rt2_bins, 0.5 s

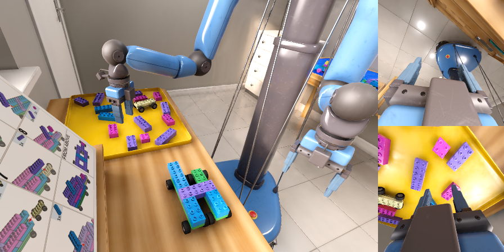R 488 -317 79, 0 0 -100, 90 44 0, 52. L 295 261 94, 0 0 -100, 0 -100 0, 94. Base. Camera 773 261 472, -61 -55 -57, -70 71 7

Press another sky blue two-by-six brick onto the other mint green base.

0 122 58 117 128 127 174 115 128 128 128 128 128 128 0 128 128 128
